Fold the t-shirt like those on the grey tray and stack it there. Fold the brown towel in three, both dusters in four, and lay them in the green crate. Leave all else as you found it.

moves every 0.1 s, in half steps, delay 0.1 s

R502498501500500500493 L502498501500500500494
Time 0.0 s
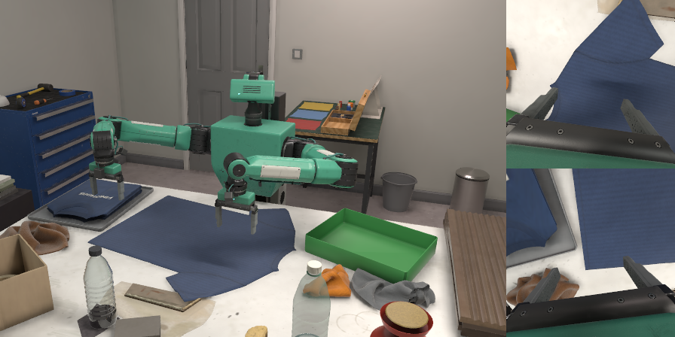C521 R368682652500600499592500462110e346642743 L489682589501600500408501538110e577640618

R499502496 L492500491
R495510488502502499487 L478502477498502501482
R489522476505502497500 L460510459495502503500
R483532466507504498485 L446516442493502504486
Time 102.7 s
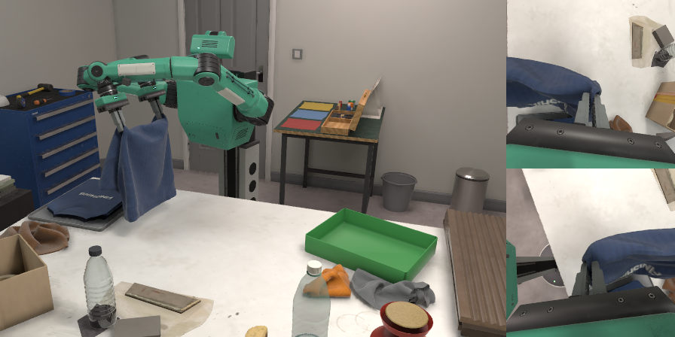C521 R412617701535591480451500413006e323589769 L386618655535591480451500413006e460563678

R503466503e499470498 L502466501e492470498
R503472503e499472498 L504472501e493470496
R502484501e499482498 L504482501e495484496
Le494500498
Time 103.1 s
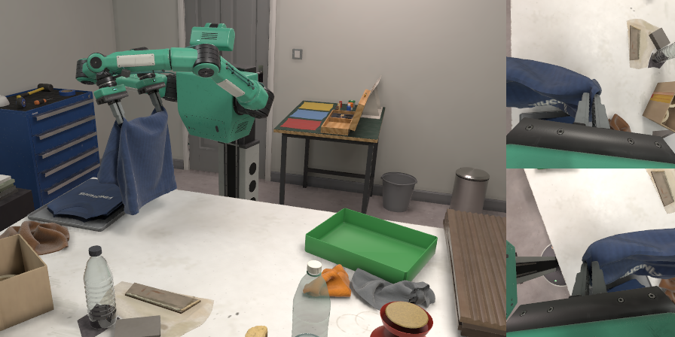C521 R412610701535591480451500413006e322583769 L386612656535591480451500413006e460556677

hold
hold
L503496503
hold
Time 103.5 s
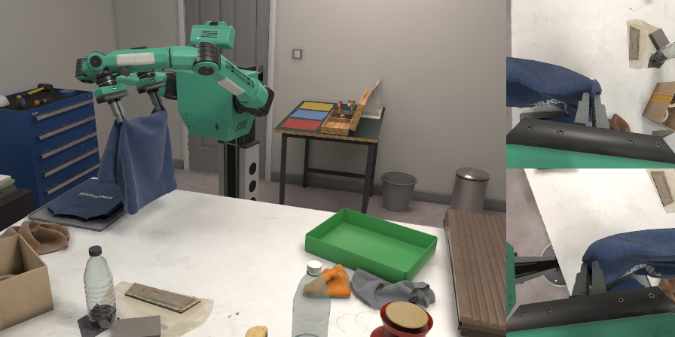C521 R412610701535591480451500413006e322583769 L386612655535591480451500413006e460557677

hold
hold
hold
hold
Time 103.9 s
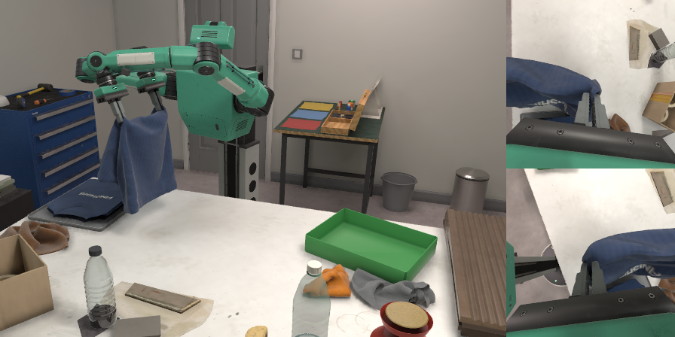C521 R412610701535591480451500413006e322583769 L386611656535591480451500413006e460557677

hold
hold
hold
hold
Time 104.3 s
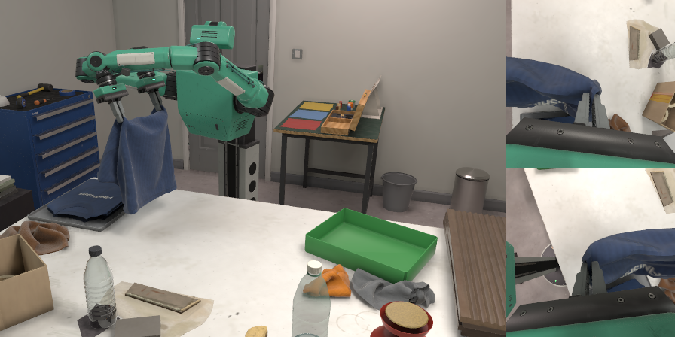C521 R412610701535591480451500413006e322583769 L386612656535591480451500413006e460557677

hold
hold
hold
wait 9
B500501501
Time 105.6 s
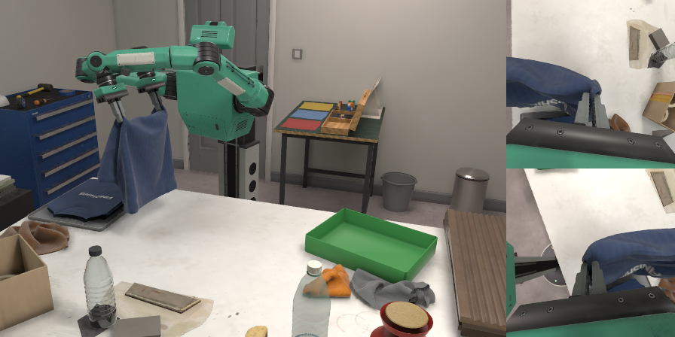C521 R412610701535591480451500413006e322583769 L386611656535591480451500413006e460557677

B501509507
B503521517
R512498495 L512500493502500501500 B505534527
L516500488502500501500 B505545536
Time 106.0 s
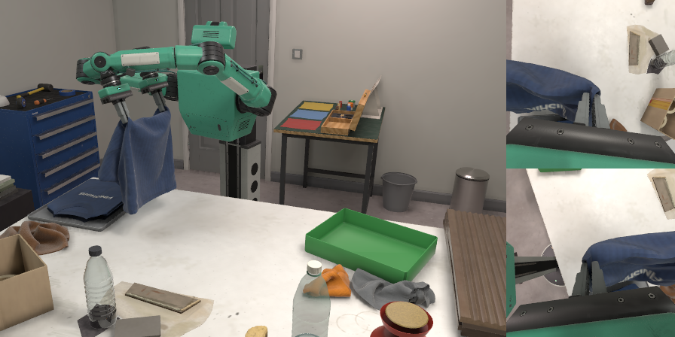C521 R421610694537591482455500411006e331583756 L398611647537591481455500411006e472557671

B506553543
B506558547
B506561549
B506560549
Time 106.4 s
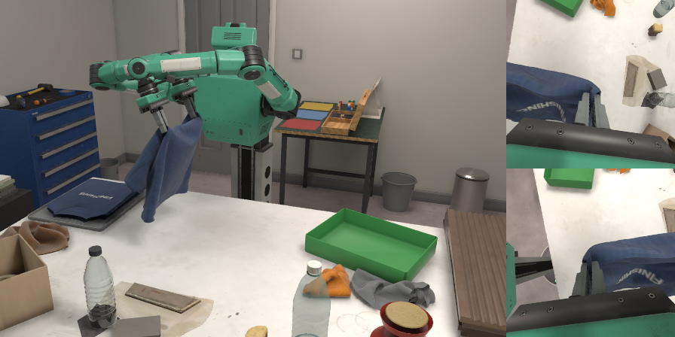C521 R462610669539591488470500405006e357583721 L446612619539591488470500405006e509557657

B506556546
B506549540
B505540533
B503529524
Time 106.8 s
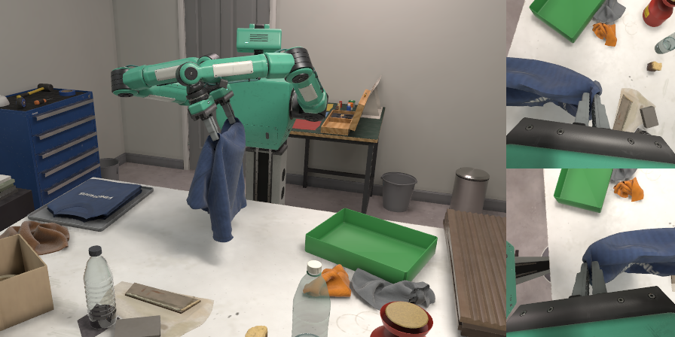C521 R492610657539592492480500402006e385583694 L481612605540591492480500402006e543557650

B502516513
hold
hold
hold
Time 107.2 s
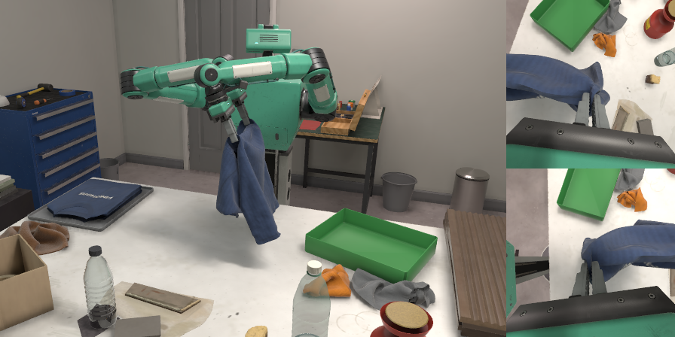C521 R496610655540591493482500402006e390583690 L487611604540591493483500402006e549557649

hold
hold
hold
R503498503500500500495
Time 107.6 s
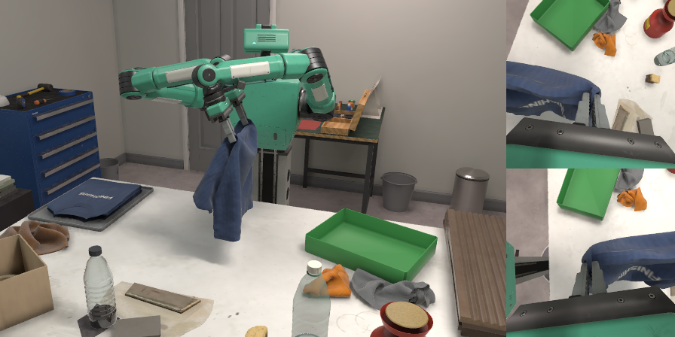C521 R497610655540592493482500402005e390583689 L488612603540591493483500402006e549557649

hold
hold
hold
hold
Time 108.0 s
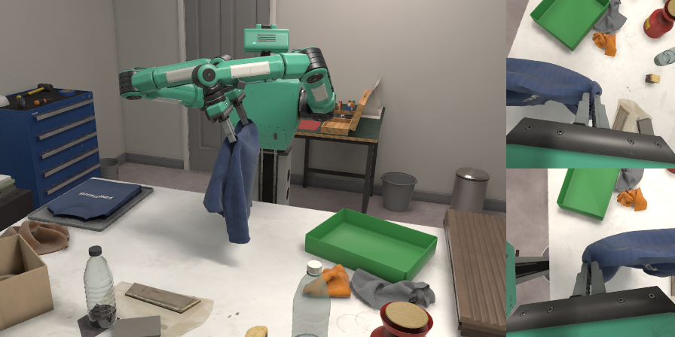C521 R496610655540591493482500402005e390583689 L487612603540591493483500402006e549557649

hold
hold
R506498500 L506498502
R513498498499502502500 L508498500499502502500
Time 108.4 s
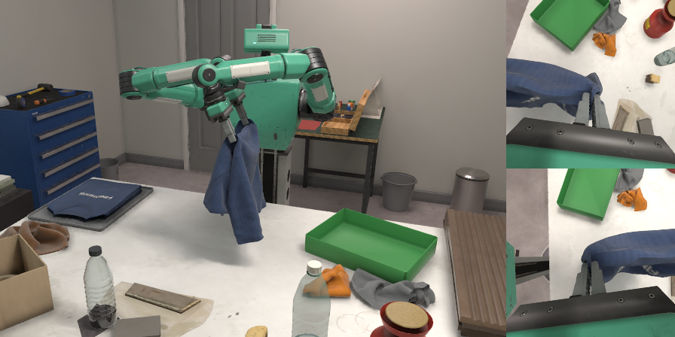C521 R497610655540591493482500402005e390583689 L487612603540591493483500402006e549557649

R520498496501504502500 L511498497501504502500
R527498493501504502500 L515498498501504502500
R530498490501504502500 L518498497501504502500
R534500491501504504500 L520498496501506504500
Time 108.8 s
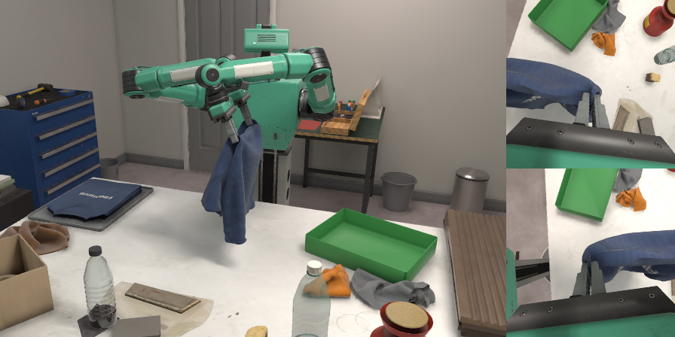C521 R503610653538592493479501402005e395581686 L490612602538592493479501402006e553556648

R536500490501506504500 L523498494501506504500
R539498487501508504500 L525498493501506504500
R542498485501508504500 L526498491500508506500
R544500486500508506500 L525498493500508506500
